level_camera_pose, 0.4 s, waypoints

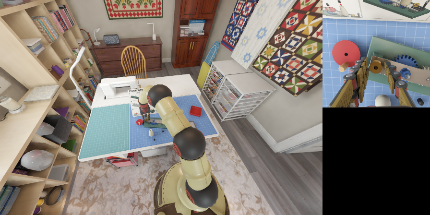R -146 913 607, 0 100 0, 96 0 27, 35. Camera 988, 0 77 64, 100 0 0
R463728402500600500596500527035

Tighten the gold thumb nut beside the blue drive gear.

R463728402500600500529500596035
